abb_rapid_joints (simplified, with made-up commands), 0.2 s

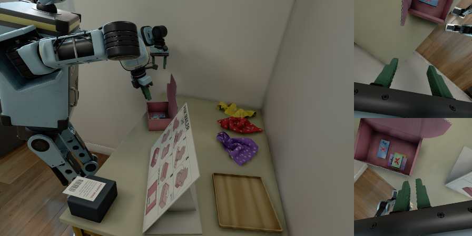R joints 119 28 -117 120 76 -63 69, 420 -88 215, 31 7 -95, 43 -90 8, 13. L joints 82 32 -54 83 70 -112 -49, 533 240 265, 0 -1 -100, -100 1 0, 58. Torso joints 504. Base. Camera 305 -1014 652, 25 82 -51, 97 -25 7
T_ROB_R: MoveAbsJ [119.5,28.2,-117.0,120.3,75.5,-63.1,69.4], v10, fine, tool0;
T_ROB_R: g_MoveTo 12.8;
T_ROB_L: MoveAbsJ [81.7,32.4,-53.7,83.4,69.7,-112.2,-48.5], v10, fine, tool0;
T_ROB_L: g_MoveTo 58.2;
Set_torso [503.8];
Set_base [0.0,0.0,0.0];

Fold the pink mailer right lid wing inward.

T_ROB_R: MoveAbsJ [119.1,34.9,-117.6,114.2,77.7,-54.2,45.3], v300, fine, tool0;
T_ROB_R: g_MoveTo 7.7;
T_ROB_L: MoveAbsJ [85.9,28.7,-63.2,81.4,70.4,-102.5,-44.9], v300, fine, tool0;
